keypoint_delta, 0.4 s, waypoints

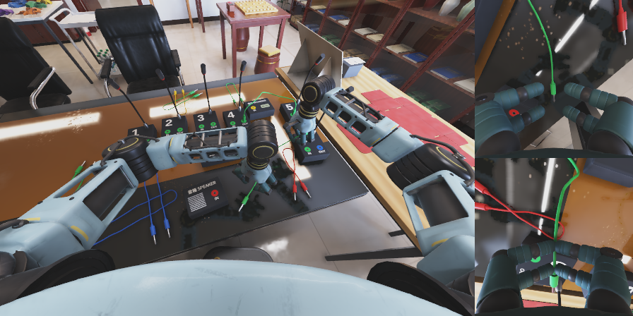R 233 489 422, 0 100 1, -50 0 87, 0, tips 19 -5 110, 19 8 110, -19 8 109, -19 -7 109. L 53 489 231, 0 100 0, 82 0 -58, 24, tips 19 20 109, 19 -20 109, -19 -20 109, -19 20 109. Base. Head 2 56. Camera 580, 0 83 56, 100 0 0

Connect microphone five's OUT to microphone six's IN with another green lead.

R500500500t500504497i500493495m500495497r500505497 L497563505507501502496501501t500499500i500500499m500500499r500499499 B500500500
